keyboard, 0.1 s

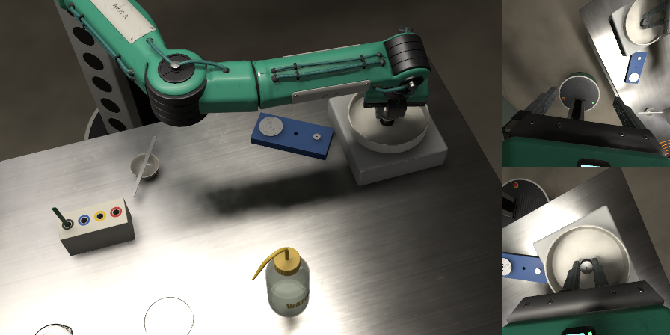R 204 1006 788, 1 97 26, 100 0 -2, 24. L 81 780 1042, 0 100 0, -42 0 -91, 110. Camera 1097, -5 83 55, 100 6 0

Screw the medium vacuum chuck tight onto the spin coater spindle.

R> d1 w1 e13 j1 x24
